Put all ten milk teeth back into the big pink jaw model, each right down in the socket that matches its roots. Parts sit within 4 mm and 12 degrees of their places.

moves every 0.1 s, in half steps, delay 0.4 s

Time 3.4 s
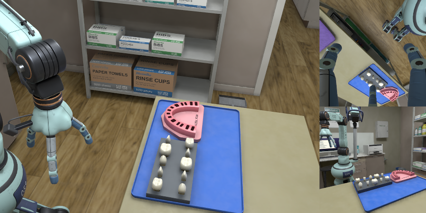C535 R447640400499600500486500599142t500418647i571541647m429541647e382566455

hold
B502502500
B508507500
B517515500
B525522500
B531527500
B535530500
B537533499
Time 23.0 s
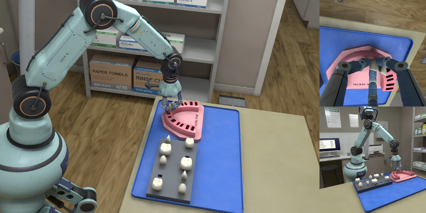C535 R522706541503599510552490585018t500485646i515509646m485509646e459588506

R498464454496498500500
R495474428495498502500
R495484411495498502500m501500500
R495494402495498502500
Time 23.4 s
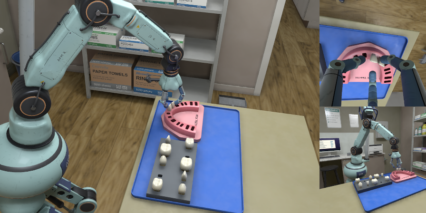C535 R522697540503600509552491585039t500473647i524514647m476514647e456585505

R495500402495496502500
R495504402495496502500
R495510402495498502500
R496518413495498502500
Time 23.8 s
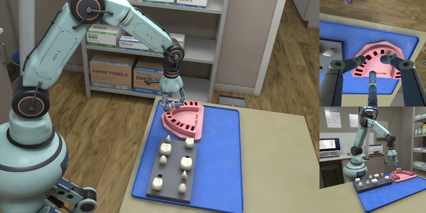C535 R521692523502600506551494586039t500473647i524514647m476514647e451581499

R497524425495498502500
R497528452495498502500
R498526477
R500516491
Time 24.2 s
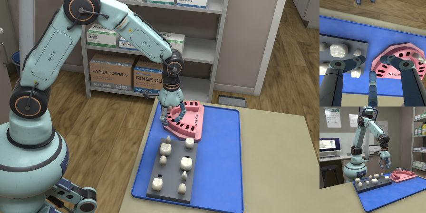C535 R520694502501600503549497587039t500473647i524514647m476514647e450579492

R501506498498500499500
hold
hold
R500510500500504500500t500505500i496497500m505497500
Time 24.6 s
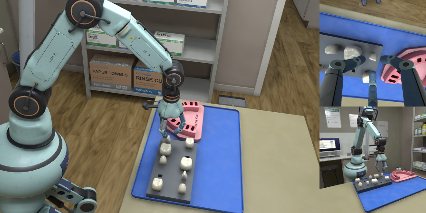C535 R520699493500600501548499588039t500473647i524514647m476514647e452581490

R499520502499508502500
R499528502499508502500t500505500i496497500m505497500
R499532502t500505500i495497500m505497500
R500530500500502500500t500505500m505497500
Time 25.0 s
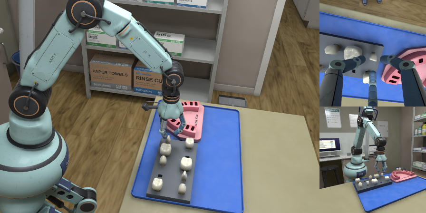C535 R520700493500600500548500588038t500473647i524514647m477514647e453581490

R498524499t500505500i495498500m505497500
R500514500t500505500i495497500m505497500
Rt500505500i495497500m505497500
Rt500505500i495497500m505497500
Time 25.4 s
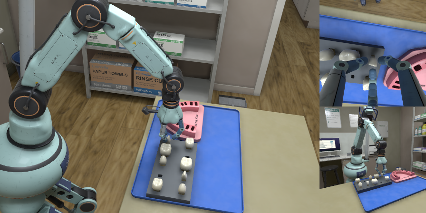C535 R520706493499600500552500586025t500480647i518510647m483510647e456583490

Rt500502499i497498498m504498498
Rt500505497i493496496m508495495
Rt500508495i489494493m512493492
Rt500509495
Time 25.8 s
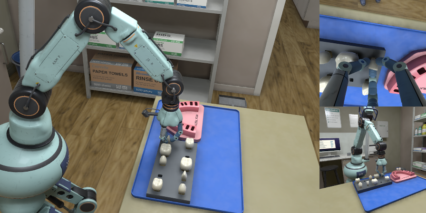C535 R520708493499600500552500585015t500485647i514508647m487507648e458585490

Ri489494494
R498498499
R498490499
R500480500
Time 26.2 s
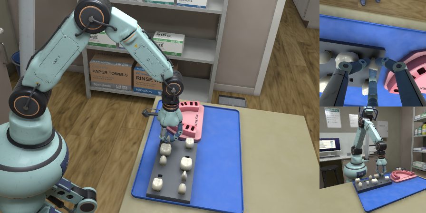C535 R520708493499600500552500585013t500486646i513507647m488507647e458585490

R500474500
R500468500
R500456504500496500500
R501444512500492500500
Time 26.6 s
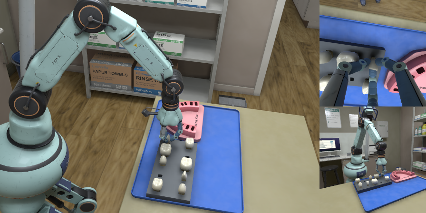C535 R519707493499600500552500585012t500486646i513508646m488507647e457584490

R501442534500486500500
R503446557500482500500
R503460580499482502500
R505472598501484503500
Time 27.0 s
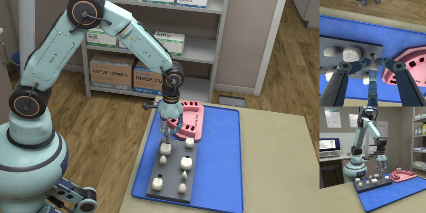C535 R519699494500600500550500587012t500486646i513508646m488507647e453581490

R505484607502482501500
R505492607502482501500
R503504597500482500500
R503516584500482500500
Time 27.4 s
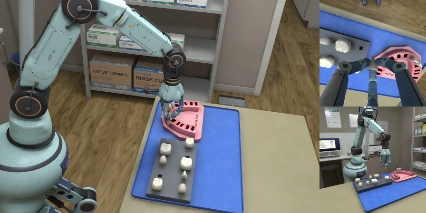C535 R520688507499600499539501592012t500486646i513508646m488507647e448578493

R504524555503486499500
R503528530503490499500
R500518509502494501500
R499506502
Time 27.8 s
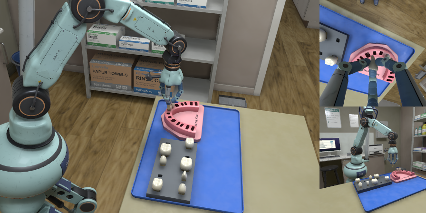C535 R521687529499600499526502596012t500486646i513508646m488507647e451581501

hold
R500500500501500498500
hold
hold
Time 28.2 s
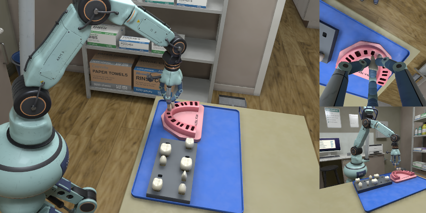C535 R521692535499600500520501598012t500486646i513508646m488507647e454584505

R501510498503494499500
R502522496506490501500
R502528496506490501500
R503528499504492500500
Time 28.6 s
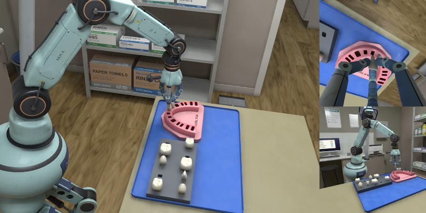C535 R521692535499600500520500598012t500486646i513508646m488507647e454584504

R500526500503496499500
R499520502
R500514500
R500510500
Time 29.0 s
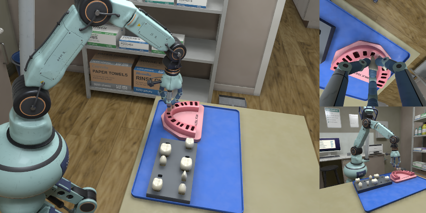C535 R521697535499600504513497599012t500486646i513508646m488507647e455585504

R500506500
hold
hold
R500512500t500512494i484490490m516491490
